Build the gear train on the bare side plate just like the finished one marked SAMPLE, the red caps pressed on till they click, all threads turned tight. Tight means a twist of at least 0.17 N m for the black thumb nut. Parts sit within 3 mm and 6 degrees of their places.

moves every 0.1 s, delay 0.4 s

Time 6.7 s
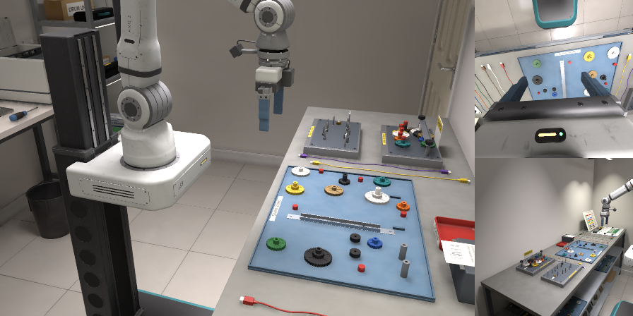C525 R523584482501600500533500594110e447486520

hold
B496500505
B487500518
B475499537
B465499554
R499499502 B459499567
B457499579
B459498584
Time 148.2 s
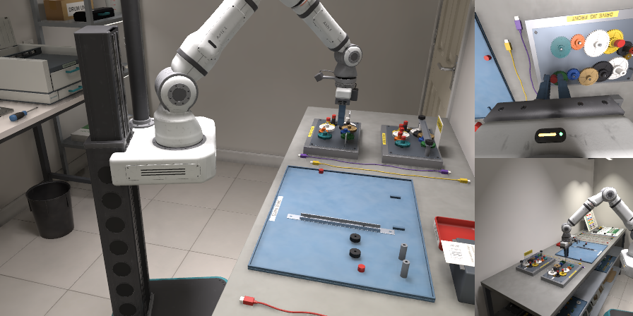C525 R591627601500600500528500596014e521512579

R497513516
R498512506
R499507500500500500500
hold
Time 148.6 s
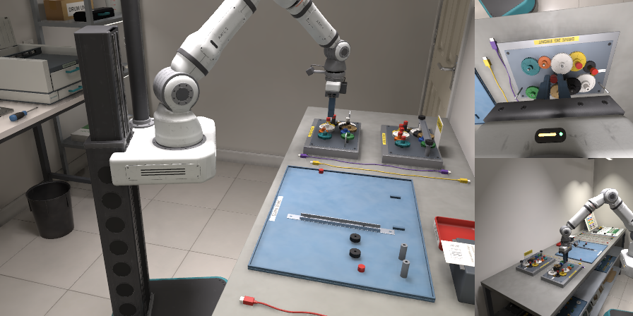C525 R587629621500600500528500596014e521515589

R500500500
hold
R500500500
R500501500
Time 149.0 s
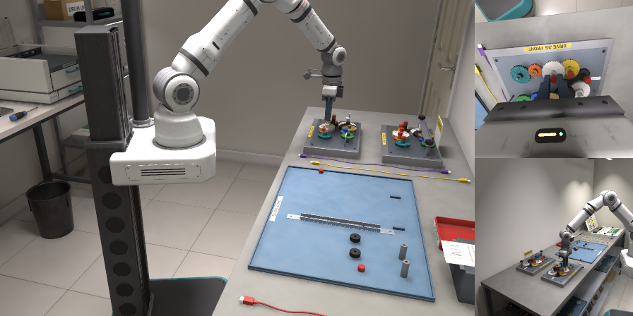C525 R587633624500600500528500596014e522517590

R500503499
R500504499
R500505500
R499505500
R499505500
R500505500
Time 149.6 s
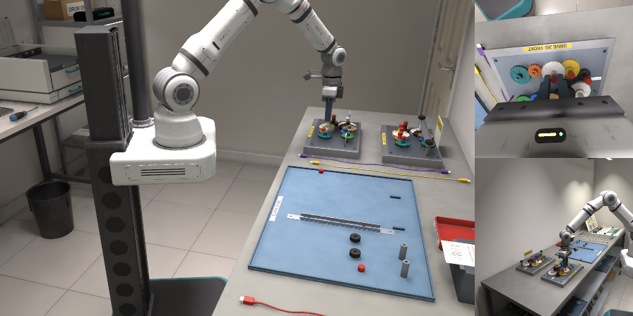C525 R587634624500600500528500596014e523517590

R500506500
R500506500
R500508500
hold
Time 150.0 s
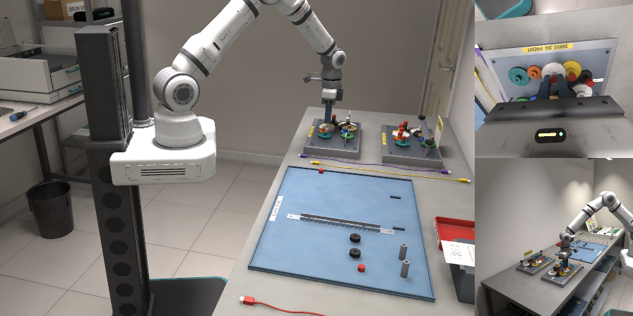C525 R587637624500600500528500596014e524518591

hold
R500505500
R500503500
R500500500
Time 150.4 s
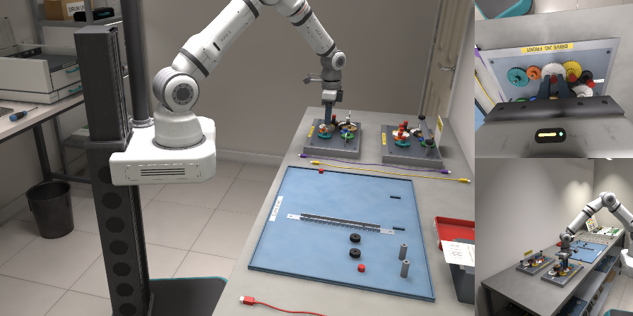C525 R587637624500600500528500596014e524519591

R500498500
hold
hold
R500500500
hold
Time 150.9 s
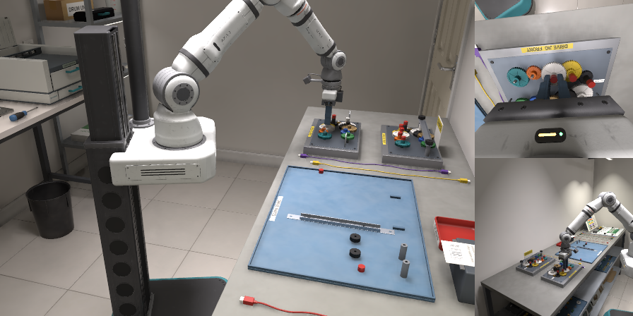C525 R587637624500600500528500596014e524519591

hold
hold
R500500500500500500514
hold
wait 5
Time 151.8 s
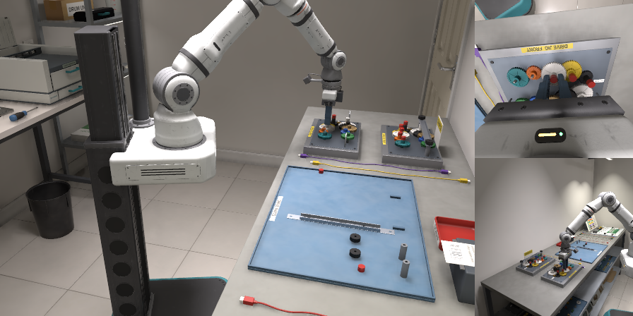C525 R587637624500600500528500596025e524519591

hold
R499489499
R499480495
R498478481
R497482466
R496490454
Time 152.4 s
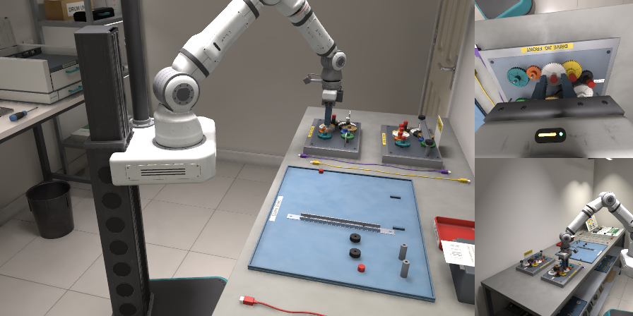C525 R587636623500600500528500596028e523518590

R495496448
R494499446
R495500446
R495500446
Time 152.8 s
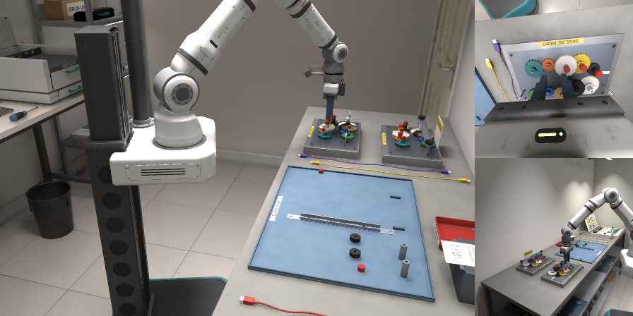C525 R586628610500600500528500596028e519511582

R495500446
R494499446
R494500446
R495500446
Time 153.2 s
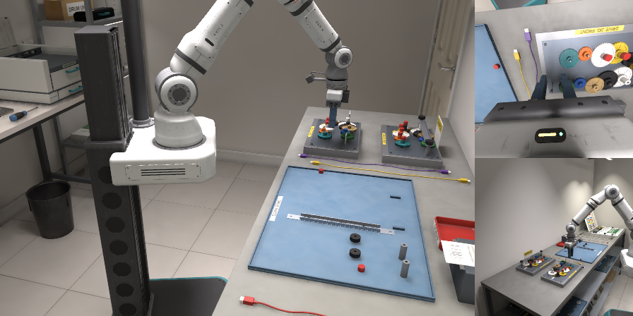C525 R584628586500600500528500596028e517506571

R495500446
R495500446
R495500447
R495499447
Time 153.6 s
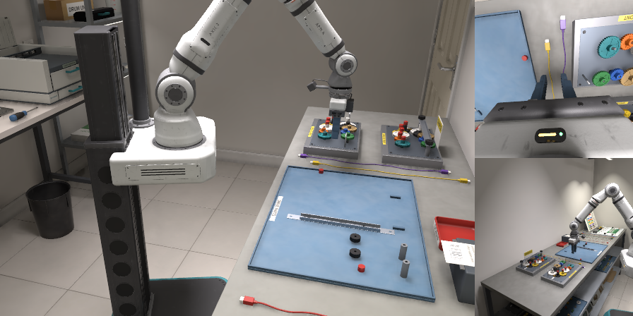C525 R581628563500600500528500596028e516504559

R495499446
R495500446
R495500446500500500500
R495500446
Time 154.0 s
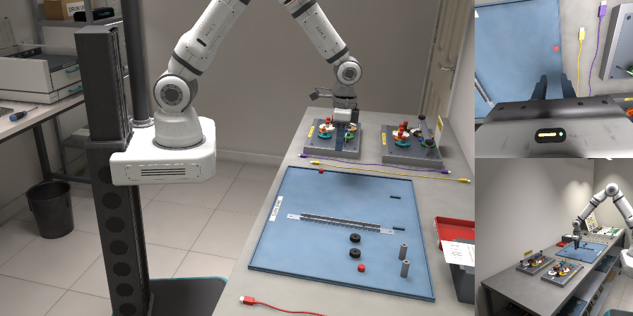C525 R579628539500600500528500596028e515503548

R495500446
R495500447
R495500447
R495500446
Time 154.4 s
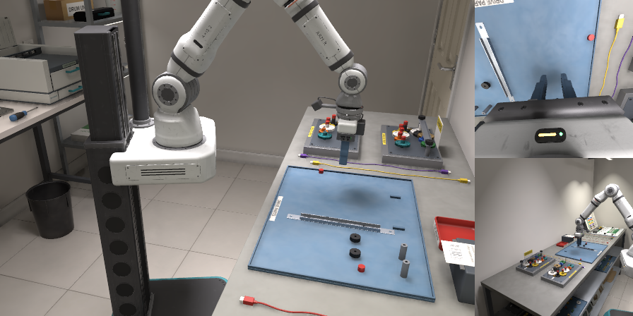C525 R577628515500600501528499596028e514505537

R496500446
R495500446
R495500446
R495500446
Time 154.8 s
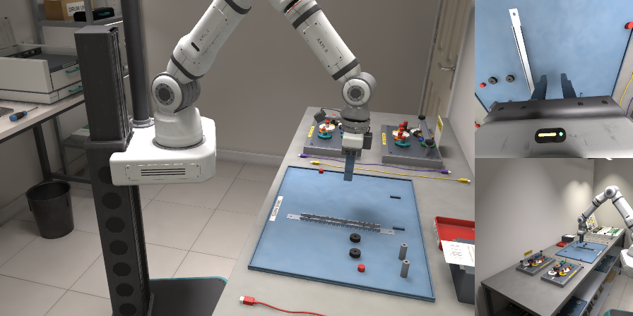C525 R575628491500600500528500596028e514508525

R495501446
R496504446
R496507447
R495512449
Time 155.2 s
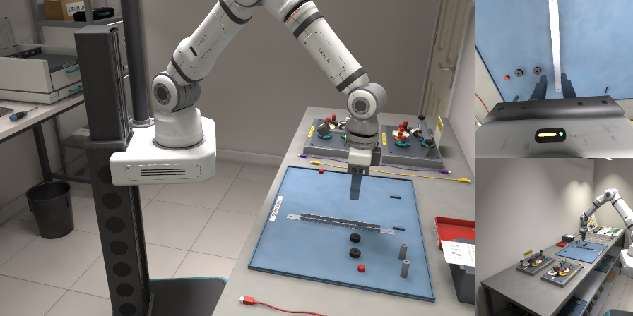C525 R573628468500600500528500596028e514514513

R495517453
R497522465
R499524479
R499521490
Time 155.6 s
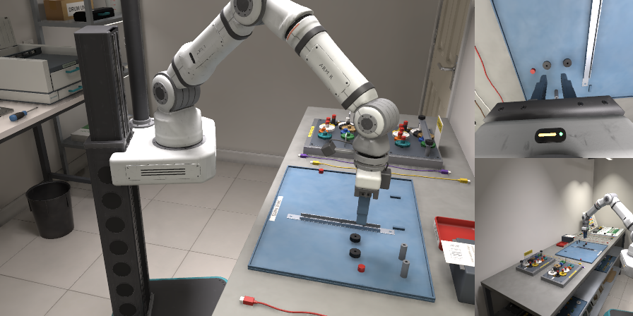C525 R571631444500600500528500596028e515525500

R499515497
R500507500
hold
hold
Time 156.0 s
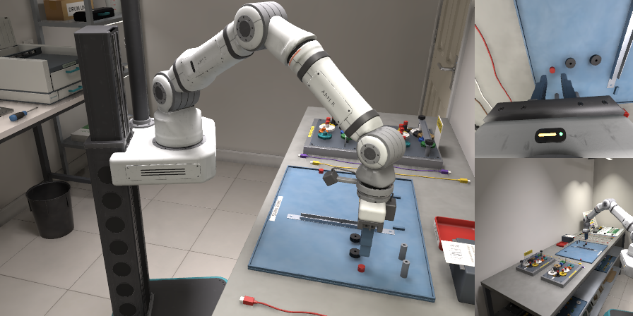C525 R570641433500600500528500596028e516535493

hold
R500506500
R499513500
R499517500
R500517500
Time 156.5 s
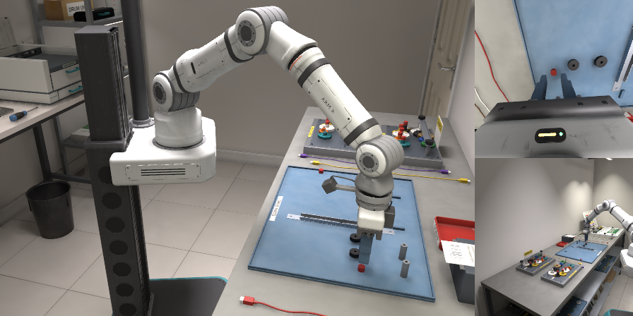C525 R570643433500600500528500596028e517536492

R500511500
R500506500
hold
hold
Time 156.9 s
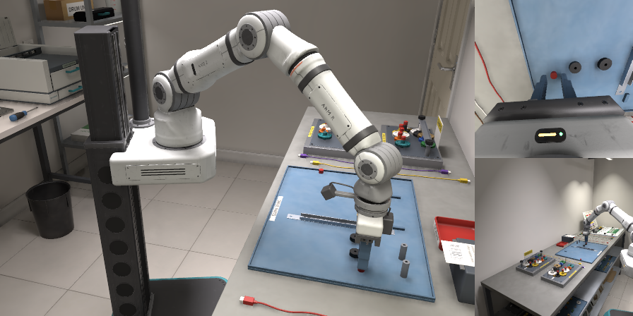C525 R570648433500600500528500596028e518539491

R500500500500500500472
hold
hold
R500499500
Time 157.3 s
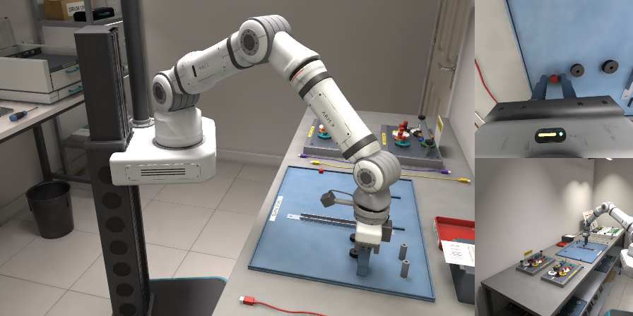C525 R570651433500600500528500596028e518540490

hold
hold
hold
hold
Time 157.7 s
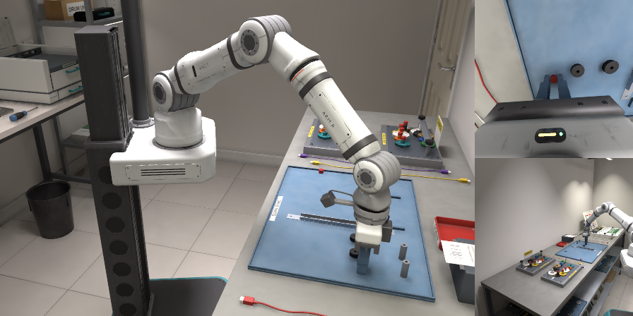C525 R570651433500600500528500596014e518540490

R500489500
R500477501
R500464505
R501458511
R501461525
R502470538
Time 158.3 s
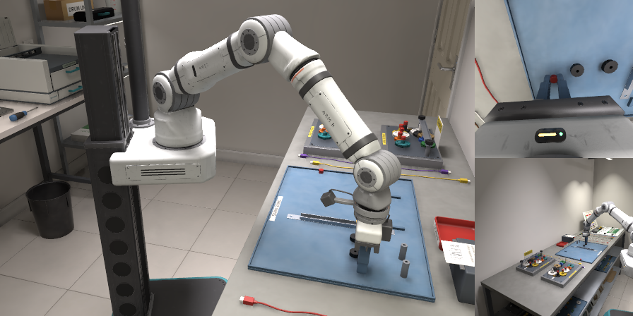C525 R570648433500600500528500596014e517537492

R503481547
R504489551
R504495553
R503498553
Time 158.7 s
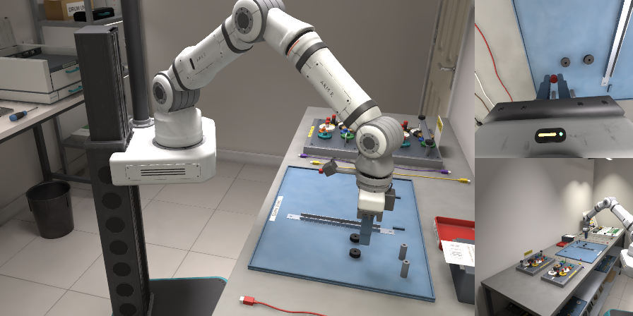C525 R570632441500600499528500596014e514524501

R503500553
R504500553
R504500553
R504499552
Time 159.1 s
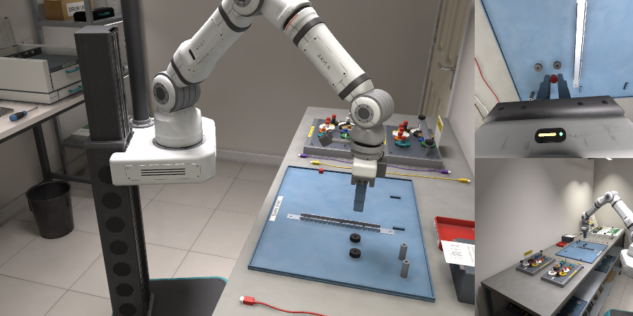C525 R572627464500600499528501596014e513514513

R503499552
R503500553
R504500553
R504500553
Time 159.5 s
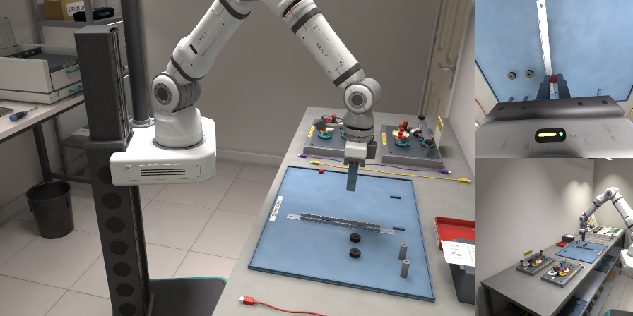C525 R573628487500600499528501596014e513508525

R503500552
R503499552
R504499553
R504500553
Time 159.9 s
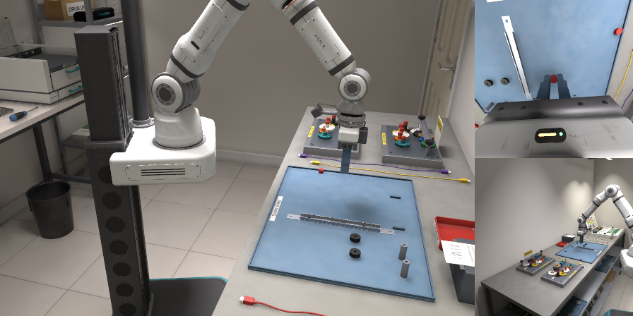C525 R575627510500600500528500596014e513504536

R504500552
R504500552
R504500553
R504500553
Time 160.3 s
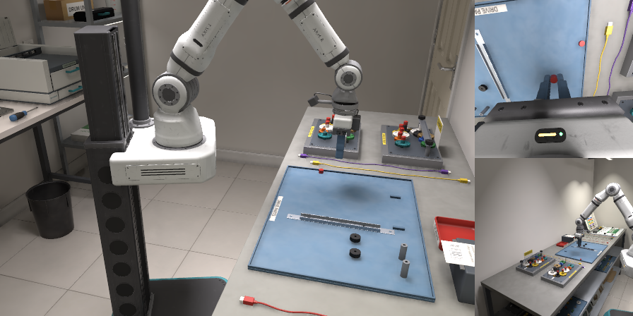C525 R577627533500600500528500596014e513502547

R504500552
R503500552
R504500552500500500500
R504499553
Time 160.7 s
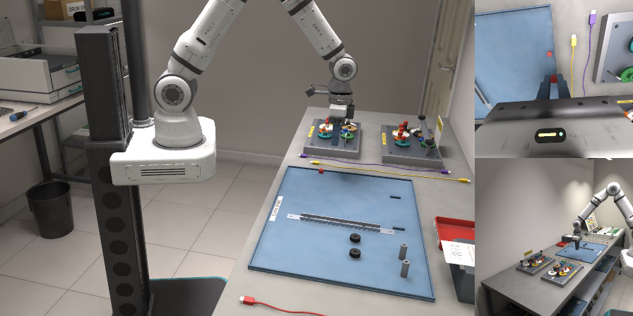C525 R578627557500600500528500596014e513502558

R504500553
R504500552
R504500552
R504501550
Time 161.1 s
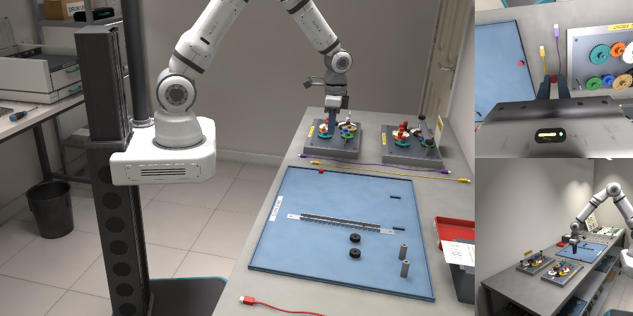C525 R580627580500600499528501596014e515504569

R503506540
R502511528
R501513515
R500512506
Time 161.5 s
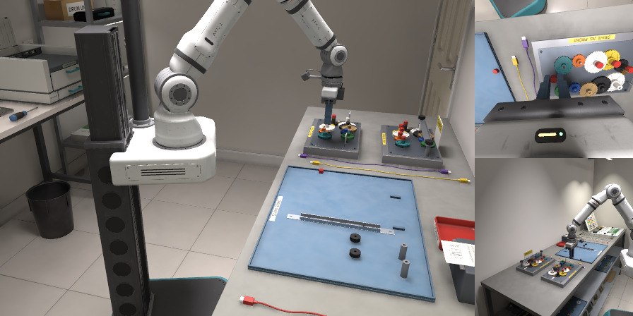C525 R581628603500600499528501596014e516508580

R500507501
hold
hold
hold
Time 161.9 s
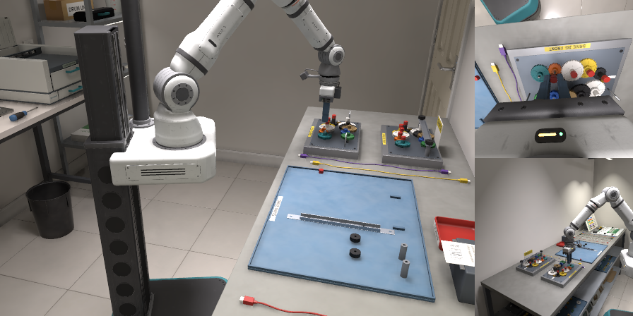C525 R582632614500600500528500596014e519512585

R499501500
R499502500
R499504500
R499505500
R499505500
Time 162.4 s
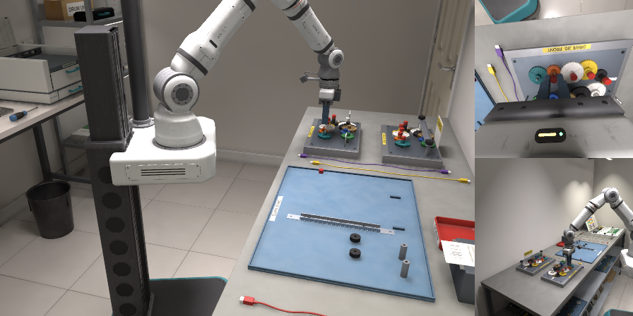C525 R582633614500600500528500596014e520512585

R500505500
R500505500
R500506500
R499506500
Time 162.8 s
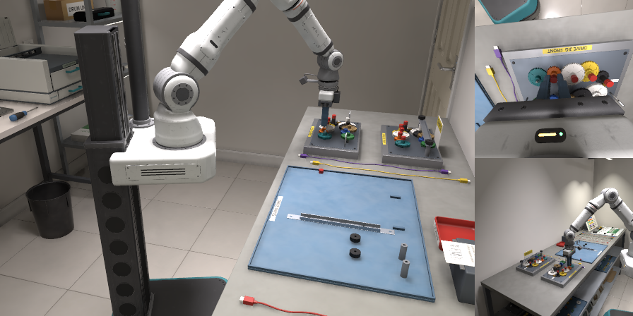C525 R582636614500600500528500596014e520513585

R499506500
R499506500
hold
R499505500
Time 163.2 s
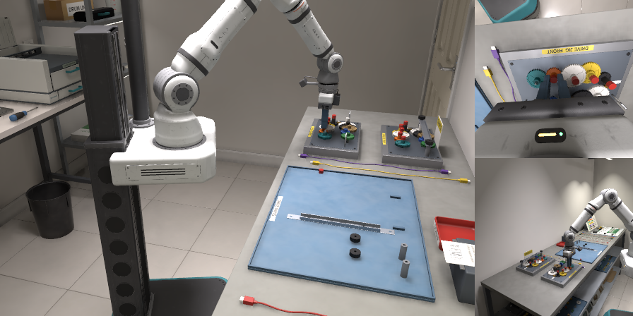C525 R582637614500600500528500596014e521514586

R499503500
R499501500
R499498500
R499497500
hold
